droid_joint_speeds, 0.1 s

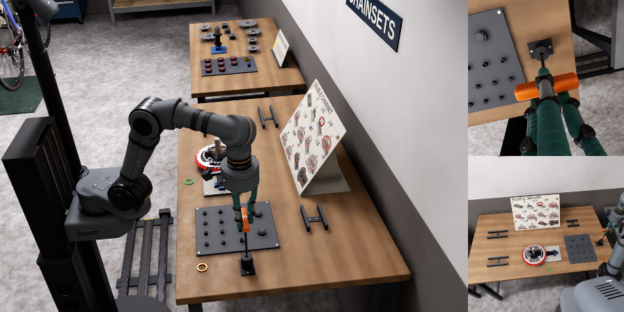R joints 38 -16 16 84 -28 96 -82, 508 -226 200, 1 1 -100, 52 -86 -1, 27. Torso joints 718. Base. Camera 455 -1169 1070, 3 82 -57, 100 -8 -5

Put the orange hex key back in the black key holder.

[0.01, 0.00, 0.00, 0.07, 0.04, -0.10, 0.04, 1.00, 0.000, 0.000, 0.000, 0.00]
